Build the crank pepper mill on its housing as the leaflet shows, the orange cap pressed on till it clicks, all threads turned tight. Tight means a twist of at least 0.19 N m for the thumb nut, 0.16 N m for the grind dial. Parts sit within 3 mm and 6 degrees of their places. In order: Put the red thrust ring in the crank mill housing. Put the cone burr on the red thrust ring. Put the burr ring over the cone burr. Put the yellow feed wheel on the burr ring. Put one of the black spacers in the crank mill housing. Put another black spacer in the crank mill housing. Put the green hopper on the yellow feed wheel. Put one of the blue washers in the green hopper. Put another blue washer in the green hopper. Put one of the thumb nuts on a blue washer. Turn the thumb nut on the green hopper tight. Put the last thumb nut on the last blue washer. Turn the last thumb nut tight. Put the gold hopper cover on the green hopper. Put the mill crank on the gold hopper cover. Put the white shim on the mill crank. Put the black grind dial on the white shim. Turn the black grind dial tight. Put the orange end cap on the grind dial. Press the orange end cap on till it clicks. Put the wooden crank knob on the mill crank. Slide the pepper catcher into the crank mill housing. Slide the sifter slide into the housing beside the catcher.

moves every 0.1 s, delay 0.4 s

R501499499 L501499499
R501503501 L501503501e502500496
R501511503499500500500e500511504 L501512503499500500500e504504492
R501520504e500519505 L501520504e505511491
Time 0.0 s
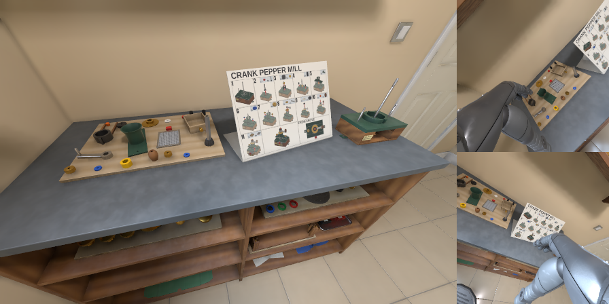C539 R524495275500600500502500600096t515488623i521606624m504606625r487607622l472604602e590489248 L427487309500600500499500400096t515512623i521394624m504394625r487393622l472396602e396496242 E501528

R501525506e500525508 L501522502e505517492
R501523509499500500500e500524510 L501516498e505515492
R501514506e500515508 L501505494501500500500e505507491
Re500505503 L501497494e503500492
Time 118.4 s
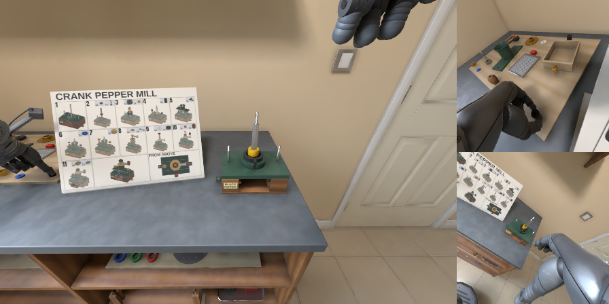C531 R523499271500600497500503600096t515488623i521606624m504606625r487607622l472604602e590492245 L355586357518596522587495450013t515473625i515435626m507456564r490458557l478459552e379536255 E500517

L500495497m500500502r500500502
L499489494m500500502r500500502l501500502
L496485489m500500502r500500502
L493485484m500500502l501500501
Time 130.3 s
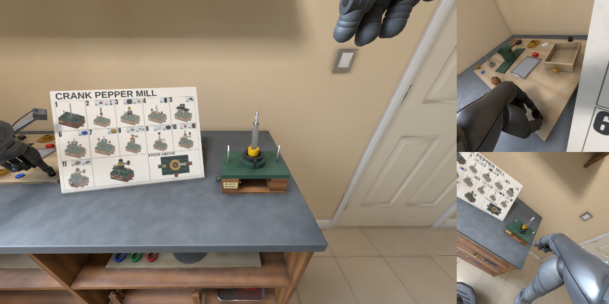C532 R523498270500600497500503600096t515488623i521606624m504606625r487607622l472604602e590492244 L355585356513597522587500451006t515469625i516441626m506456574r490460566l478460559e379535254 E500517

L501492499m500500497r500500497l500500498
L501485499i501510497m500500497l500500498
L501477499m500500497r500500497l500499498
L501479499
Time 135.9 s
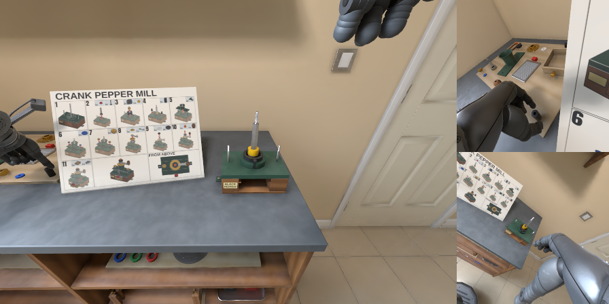C532 R523498270500600497500503600096t515488623i521606624m504606625r487607622l472604602e590492245 L357580356513597523587500450016t515475625i515432626m507456574r490460566l479461559e379532253 E500517

hold
hold
hold
hold
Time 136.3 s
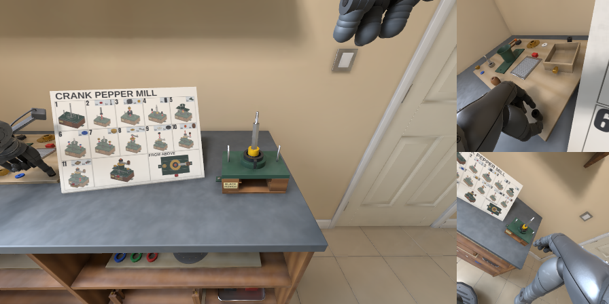C532 R523498270500600497500503600096t515488623i521606624m504606625r487607622l472604602e590492244 L355585356513597523587500450016t515475625i515432626m507456574r490460566l479461559e379535253 E500517

Lt500496500i500503500
Lt500494500i500506500
hold
Lt500495500i500506500
Lt500495500i500506500
Lt500495500i501506500
Lt500498499i500503499
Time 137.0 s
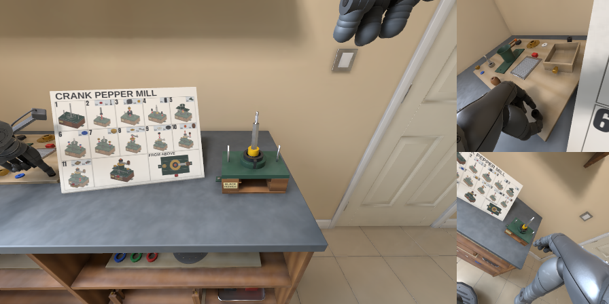C532 R523498270500600497500503600096t515488623i521606624m504606625r487607622l472604602e590492244 L355585356513597523587500450012t515472625i516434626m507456574r490460566l479461559e379535253 E500517

Lt500494498i501507498m500500499r500500499
Lt501490496i502511496m500500497r500500497l500500497
Lt501487496i502511496
L501497499t501487496i502512496m500500497r500500497
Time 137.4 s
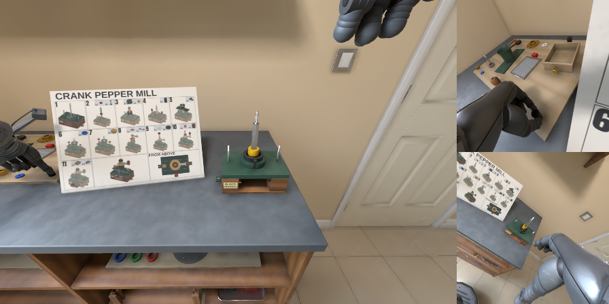C532 R523498270500600497500503600096t515488623i521606624m504606625r487607622l472604602e590492245 L355585356513597523587500450005t515468625i516440626m507456574r490460566l479461559e379535253 E500517

L501494499m500500497r500500497l501499498
L501488499m500500497l501499498
L501481499m500500497r500500497l501499498
L501476499m500500497r500500497l500500498
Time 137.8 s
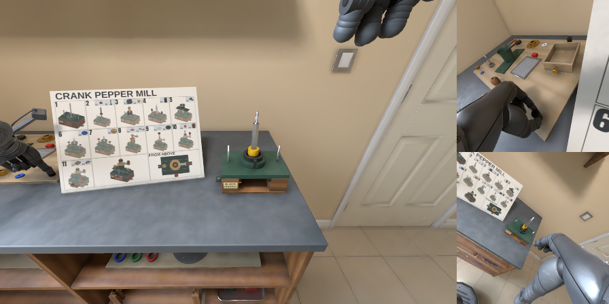C532 R523498270500600497500503600096t515488623i521606624m504606625r487607622l472604602e590492244 L355585356513597523587500450004t515467624i516441626m507456572r490460564l479460557e379535253 E500517

L501484500
L501495500m500500497r500499497l500500498
L501503500
L500501499
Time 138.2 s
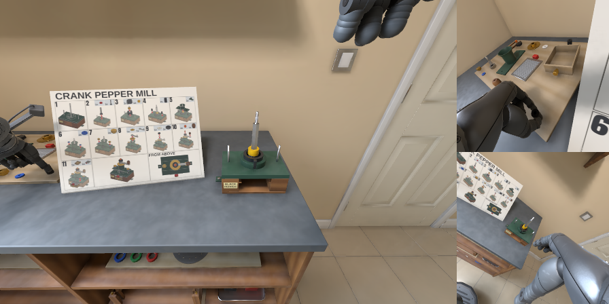C532 R523498270500600497500503600096t515488623i521606624m504606625r487607622l472604602e590492244 L355581356513597523587500450004t515467624i516441626m507456568r490460561l479460555e379534253 E500517

Lt502488497m500499498r499499499l500499499
hold
hold
L502506499500500501500r500499499
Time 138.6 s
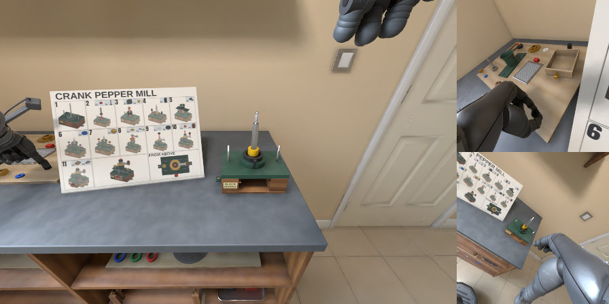C532 R523498270500600497500503600096t515488623i521606624m504606625r487607622l472604602e590492245 L355578357513597523587500450004t515467624i516441626m507456565r490459557l479459552e380533254 E500517

L501514499
L501517499500500501500
L501512499
L501506499
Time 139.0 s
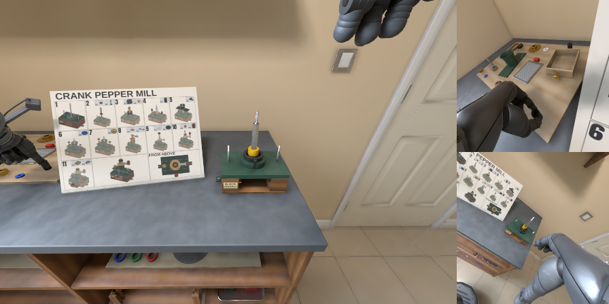C532 R523498270500600497500503600096t515488623i521606624m504606625r487607622l472604602e590492245 L355578356513597523587500450004t515467624i516440626m507455563r490458557l478459551e380533254 E500517

hold
hold
hold
hold
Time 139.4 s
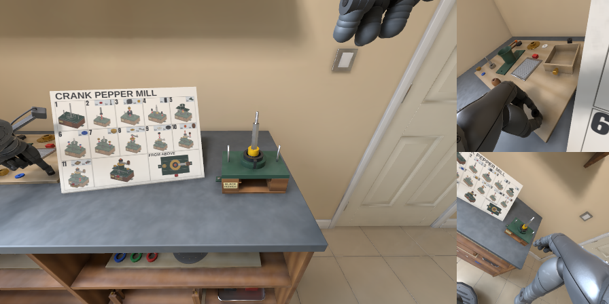C532 R523498270500600497500503600096t515488623i521606624m504606625r487607622l472604602e590492244 L355585356512597523587501450004t516467624i516440626m507455563r490458556l478458551e379534254 E500517

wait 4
Lt500494498i501506498
Lt499500500i500501500
Lt500501500i500499500
Lt500501500i500498500
Lt501502500i500498500
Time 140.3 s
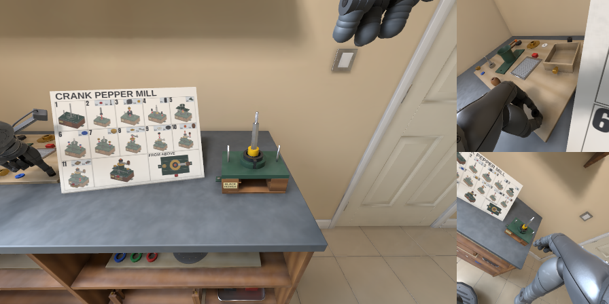C532 R523498270500600497500503600096t515488623i521606624m504606625r487607622l472604602e590492245 L355585357512597523587501450005t516467624i516441626m507455563r490458556l478458551e379535254 E500517

Lt500503500i499497500
Lt500507500i499493500m500502503r500500503l500501502
Lt499505500m500502505r500501504l500502505
Lm500501508r500503504l500501504
Lr500501505
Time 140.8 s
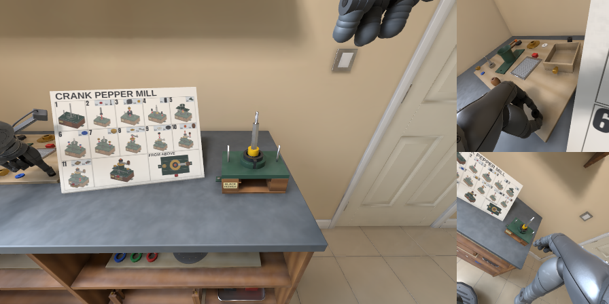C532 R523498270500600497500503600096t515488623i521606624m504606625r487607622l472604602e590492245 L355585356512597523587501450009t516470625i516438626m507455563r490458556l478458551e379535254 E500517

Lm499500504l501500502
Lm499500502r500500504
L500495497m500500502r500500502l500500502
L498489494t500499500m500500502r500500502l500500502
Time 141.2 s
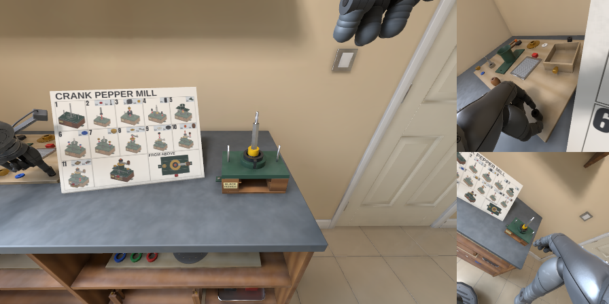C532 R523498270500600497500503600096t515488623i521606624m504606625r487607622l472604602e590492244 L355585356512597523587501450016t515475625i515432626m507457568r490459560l478460555e379535254 E500517

L496485490r500500502
L493485484
L493490484m500499501
L496494490l501501501
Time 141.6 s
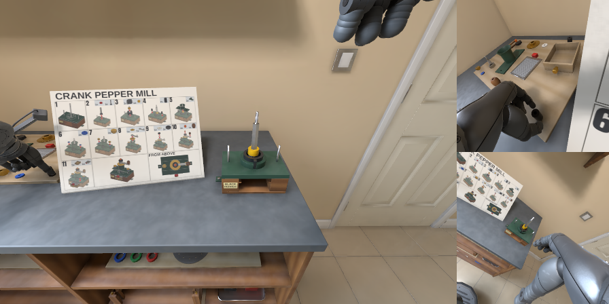C532 R523498270500600497500503600096t515488623i521606624m504606625r487607622l472604602e590492244 L355584356512597523587501450017t515475625i515431626m506457572r490460564l478460558e378534253 E500517

hold
hold
L509493506
L516488511
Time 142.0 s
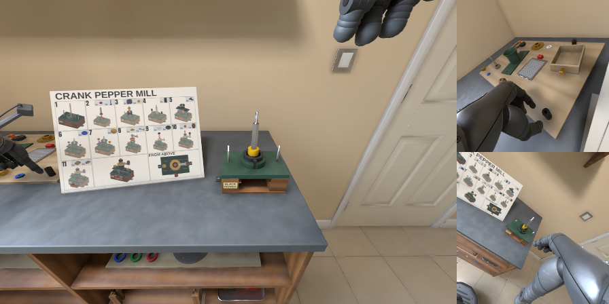C531 R523498270500600497500503600096t515488623i521606624m504606625r487607622l472604602e590492245 L352580351512597523587501450016t515475625i515431626m506457574r490460566l478460559e376534248 E500517

L519490513500500499500
L514498510
L508501506
hold
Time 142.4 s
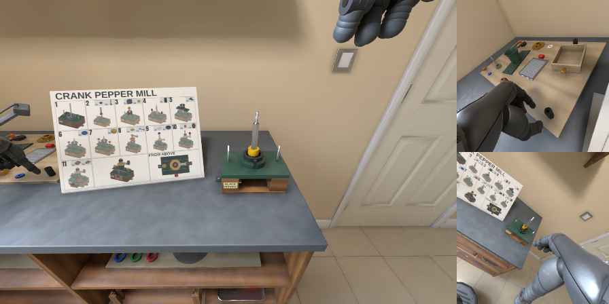C532 R523498270500600497500503600096t515488623i521606624m504606625r487607622l472604602e590492245 L353579351512597523587501450016t515475625i515431626m506456574r490460566l479461560e377534249 E500517

hold
hold
hold
L501499499
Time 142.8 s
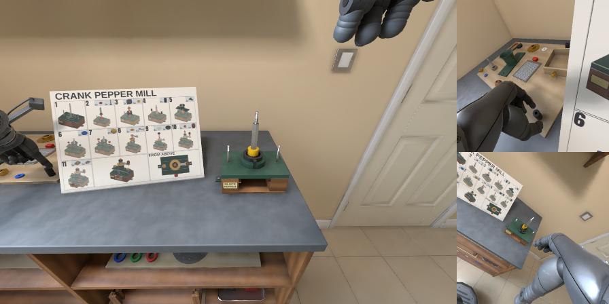C532 R523498270500600497500503600096t515488623i521606624m504606625r487607622l472604602e590492244 L358578356513597522587500450016t515475625i515431626m506456574r490460566l479461560e380532253 E500517

L500500499
L495507500
L491513500
L492516500
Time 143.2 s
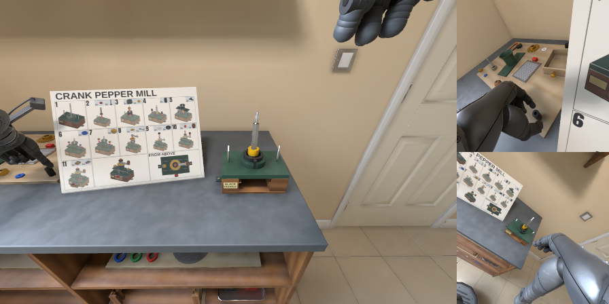C532 R523498270500600497500503600096t515488623i521606624m504606625r487607622l472604602e590492244 L358578356513597522587500450016t515475625i515431626m506456574r490460566l479461560e380532253 E500517

L497514500
L500507499
hold
hold
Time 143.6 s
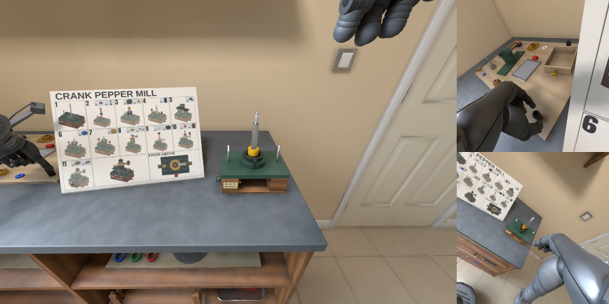C532 R523498270500600497500503600096t515488623i521606624m504606625r487607622l472604602e590492245 L356582356513597522587500450016t515475625i515431626m506456574r490460566l479461560e379533254 E500517

hold
hold
Lt500494500i500507500
hold
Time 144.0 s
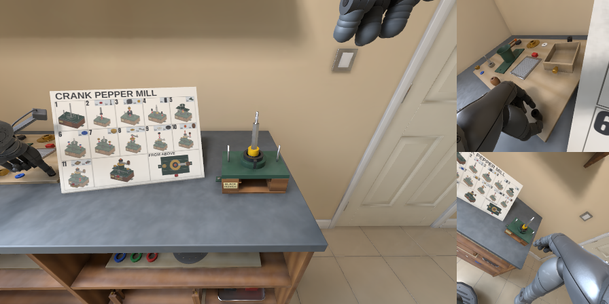C532 R523498270500600497500503600096t515488623i521606624m504606625r487607622l472604602e590492244 L355585357513597522587500450016t515475625i515431626m506456574r490460566l479461560e379534254 E500517

Lt500494500i500507500
Lt500495500i501507500
Lt500495500i501507500
Lt500498499i501504499
Lt500494498i501507497m500500499r500500499l500500499
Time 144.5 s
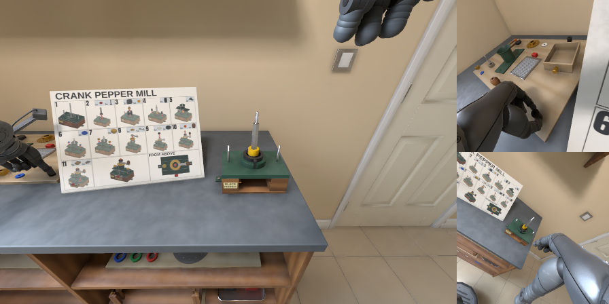C532 R523498270500600497500503600096t515488623i521606624m504606625r487607622l472604602e590492244 L355585357513597522587500450008t515470625i515437626m506456574r490460566l479461560e379534254 E500517

Lt501489496i502511495m500500497r500500497l500500497
Lt501487496i502512496l501500497
Lm500500497r500500497
L501496499m500500497r500500497l501499497
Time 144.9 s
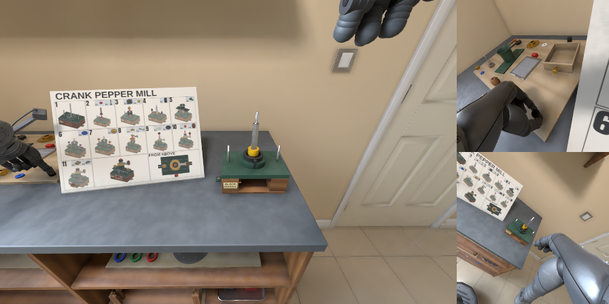C532 R523498270500600497500503600096t515488623i521606624m504606625r487607622l472604602e590492245 L355585357513597522587500450005t515469625i516440626m506456574r490460566l479461559e379534254 E500517

L501492499m500500497
L501484499m500500497r500500497
L501477499m500500497r500500497l500500498
L501479499
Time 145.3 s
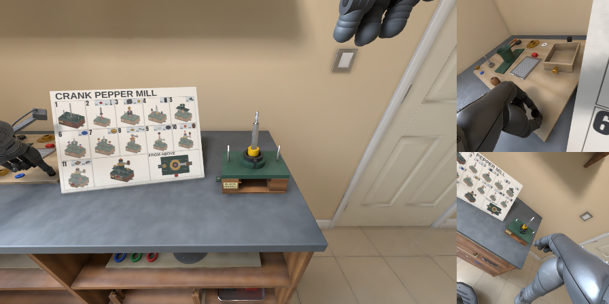C532 R523498270500600497500503600096t515488623i521606624m504606625r487607622l472604602e590492244 L355585357513597522587500450004t515467624i516441626m506456571r490460563l479461557e379534254 E500517

L501491499m500500497r500499497l500500498
L501501499
Lt502488497m500500497l500499499
hold
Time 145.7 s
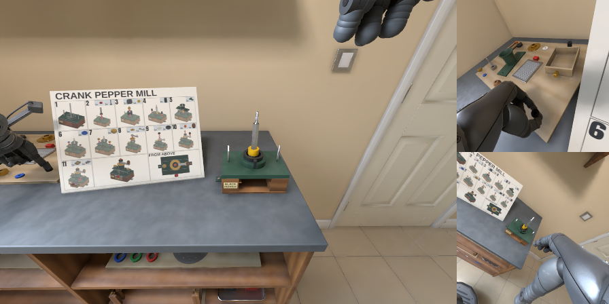C532 R523498270500600497500503600096t515488623i521606624m504606625r487607622l472604602e590492244 L355579357513597523587500450004t515467624i516441626m506456567r490460560l479460554e380533254 E500517

Lm500499498r499499499l500499499
hold
hold
Lr500499499l500499500
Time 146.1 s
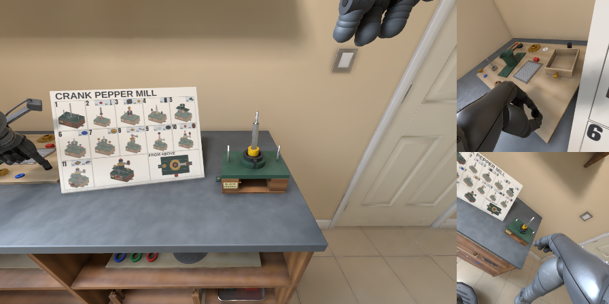C532 R523498270500600497500503600096t515488623i521606624m504606625r487607622l472604602e590492244 L355579357513597522587500450004t515467624i516441626m507456564r490459557l479460552e380532254 E500517

L500503499499500499500
L499510498498500496500
L499515498498500495500
L500514498
L501508499
L501502499
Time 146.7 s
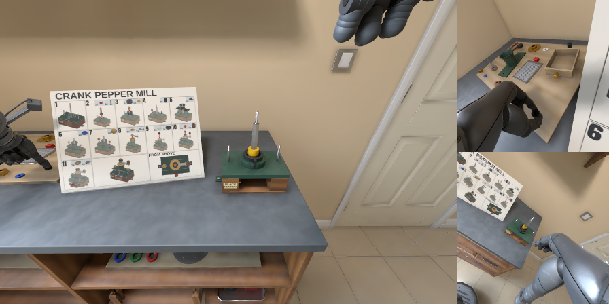C532 R523498270500600497500503600096t515488623i521606624m504606625r487607622l472604602e590492244 L355579357513597522587499450005t516467625i516441626m507455563r490458556l478458551e380533254 E500517

L501499499
hold
hold
Lt501494498i501506498
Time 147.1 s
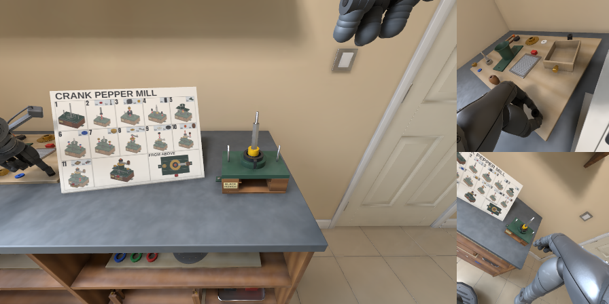C532 R523498270500600497500503600096t515488623i521606624m504606625r487607622l472604602e590492244 L355585356518596520587494450005t516467625i516441626m507455563r490458556l478458551e379535255 E500517

Lt499500500i500500501
Lt500501500i500499500
Lt500501500i500498500
Lt500502500i500498499
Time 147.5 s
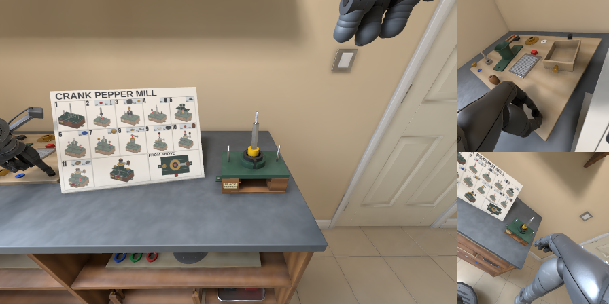C532 R523498270500600497500503600096t515488623i521606624m504606625r487607622l472604602e590492244 L355585356518596520587495450005t516467625i516441626m507455563r490458556l478458551e379535255 E500517

Lt500502500i499497500
Lt500507500i499493500m500501504r500500503l501502502
Lt500505500r500501504l500501503
Lm500501508r500503504l501502505
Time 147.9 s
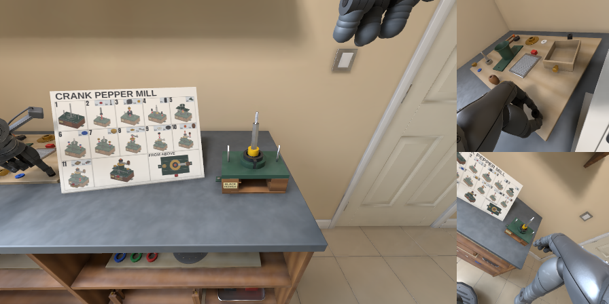C532 R523498270500600497500503600096t515488623i521606624m504606625r487607622l472604602e590492245 L355585356518596520587495451008t516469625i516439626m507455563r490458556l478458551e379535255 E500517

Lm500500505r500501505l500501504
Li500500499m500499504
Lm500500502r500500504l500500502
Lm500500502r500500502
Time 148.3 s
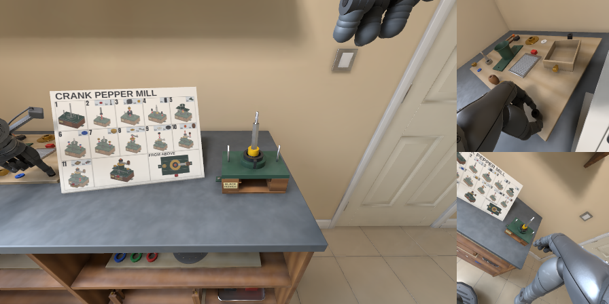C532 R523498270500600497500503600096t515488623i521606624m504606625r487607622l472604602e590492244 L355585356518596520587495450016t515475625i515432626m507456566r490458559l478459553e379535255 E500517

Lr500500502l500500502
L500495498m500500502r500500502
L499489495
L496485489l501500501
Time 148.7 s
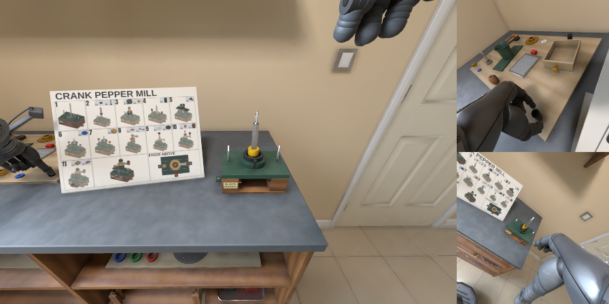C532 R523498270500600497500503600096t515488623i521606624m504606625r487607622l472604602e590492244 L355585356518596520587495450017t515475625i516432625m507456571r490460563l478460557e379535255 E500517

L493485484e491502486
L493490484
L496494490
hold
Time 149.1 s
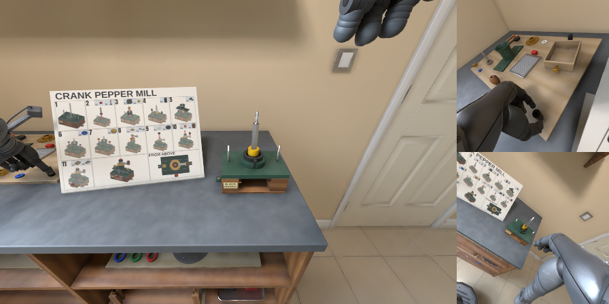C532 R523498270500600497500503600096t515488623i521606624m504606625r487607622l472604602e590492244 L354583355518596520587495451017t515475625i516432625m507456573r490460566l478460559e379534253 E500517

hold
hold
hold
hold
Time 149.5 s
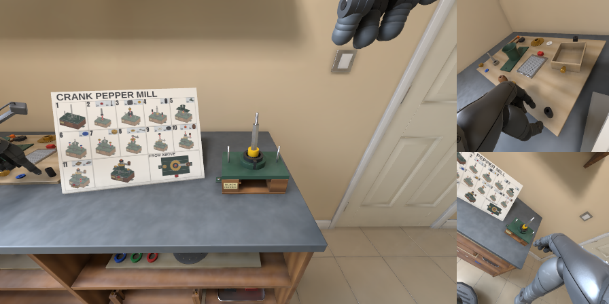C531 R523499271500600497500503600096t515488623i521606624m504606625r487607622l472604602e590492245 L352580351518596520587495450017t515475625i516432625m507456574r490460566l479460559e376536250 E500517

L501497499
L501497499
L501497499
hold
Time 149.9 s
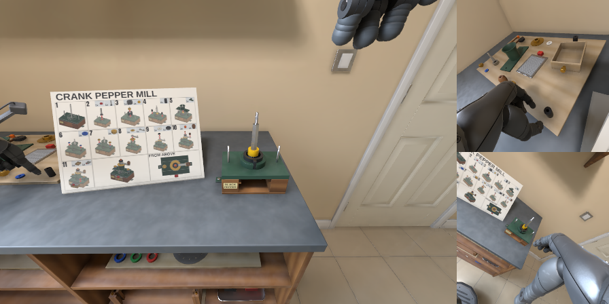C531 R523499271500600497500503600096t515488623i521606624m504606625r487607622l472604602e590492245 L352580351518596520587495450017t515475625i516432625m507456574r490460566l479460559e376535250 E500517

hold
L509492505501500502500
L517488511501500503500
L520490514502500504500
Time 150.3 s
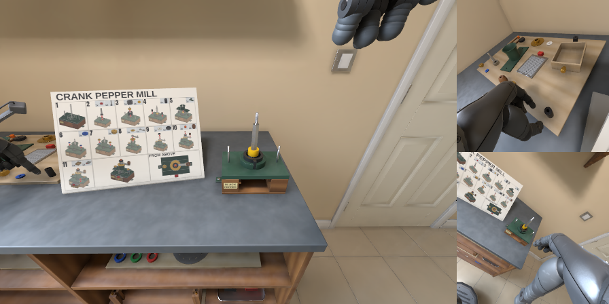C531 R523499271500600497500503600096t515488623i521606624m504606625r487607622l472604602e590492245 L352580351518596520587495450017t515475625i516432625m507456574r490460566l479460559e376535250 E500517

L516499510501500503500
L509502505501500502500
hold
hold
hold
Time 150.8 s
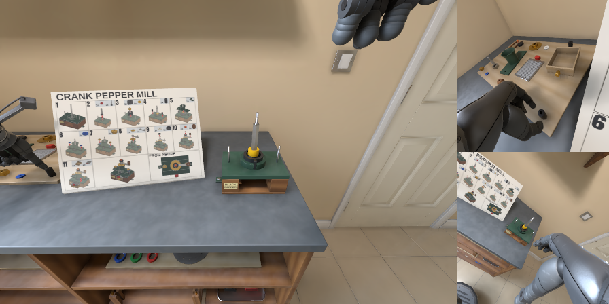C531 R523499271500600497500503600096t515488623i521606624m504606625r487607622l472604602e590492245 L357577355514597522587499451017t515475625i515432625m507456574r490460566l479460559e379533253 E500517

hold
L495506500
L490513500
L490517499
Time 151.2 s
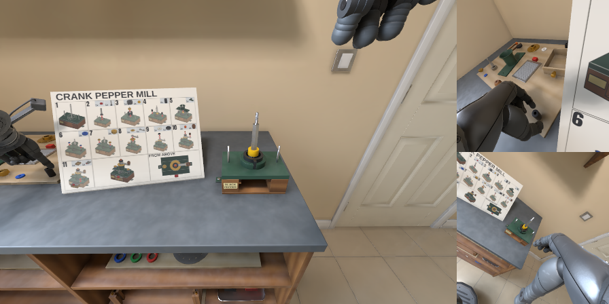C531 R523499271500600497500503600096t515488623i521606624m504606625r487607622l472604602e590492245 L358578356513597522587500451017t515475625i515432625m507456574r490460566l479460559e379533253 E500517

L496514499
L500508499
hold
hold
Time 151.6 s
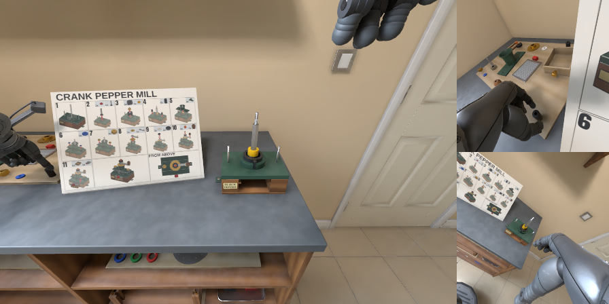C531 R523499271500600497500503600096t515488623i521606624m504606625r487607622l472604602e590492245 L356581356513597522587500451017t515475625i515432625m507456574r490460566l479460559e379534254 E500517

hold
hold
hold
Lt500496499i500501500
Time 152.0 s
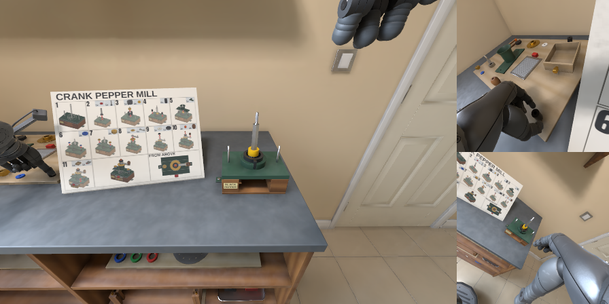C531 R523499271500600497500503600096t515488623i521606624m504606625r487607622l472604602e590492245 L355585356513597522587500450017t515475625i515432625m507456574r490460566l479460559e378536254 E500517

Lt500494499i500503500
Lt500494500
Li500504500
Lt500497500i500504500
Lt500496500
Lt499496500i500504500
Lt499496500i500504500
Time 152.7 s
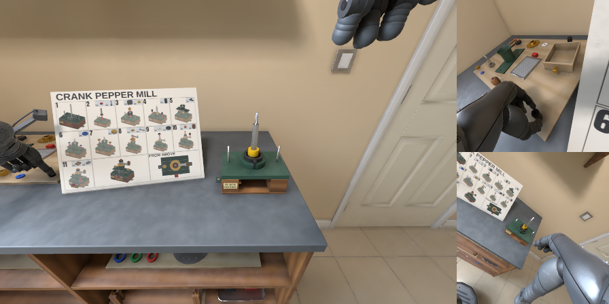C531 R523499271500600497500503600096t515488623i521606624m504606625r487607622l472604602e590492245 L355585356513597522587500450011t516470624i516434625m507456574r490460566l479460559e378536254 E500517

Lt500499499i500501499
Lt501494498i501505498m500500499r500500498l500500499
Lt501490497i501509497m500500497r500500497l500500497
Lt501489496i501510497
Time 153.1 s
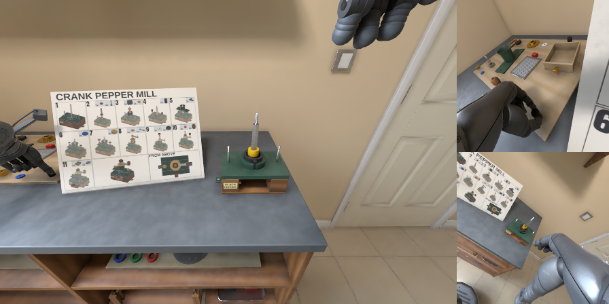C531 R523499271500600497500503600096t515488623i521606624m504606625r487607622l472604602e590492245 L355585357513597522587500450005t515467625i516437625m507456574r490460566l479460559e378536254 E500517

Lt501490497m500500497r500500497
L501494499t501490497m500500497r500500497l501499498
L501488499m500500497l501499498
L501480499m500500497r500500497l501499498
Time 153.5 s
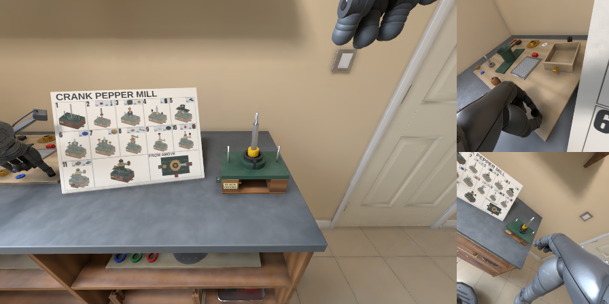C531 R523499271500600497500503600096t515488623i521606624m504606625r487607622l472604602e590492245 L355585356513597522587500450004t515466624i516438625m507456573r490460565l479460558e378536254 E500517

L501476499m500500497r500500497l500500498
hold
L501496500m500500497r500499497l500500498
hold
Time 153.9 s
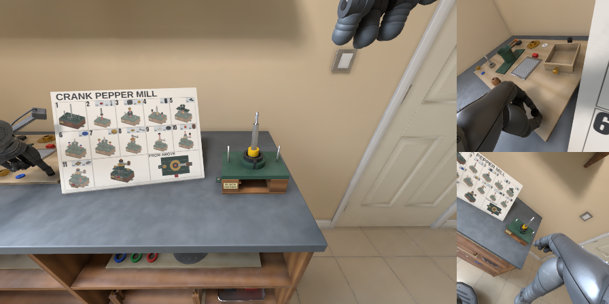C531 R523499271500600497500503600096t515488623i521606624m504606625r487607622l472604602e590492245 L355584356513597522587500450003t515465624i515439625m507456569r490460562l479460555e379535254 E500517

L501501500
Lm500499498r499499499l500499499
hold
hold
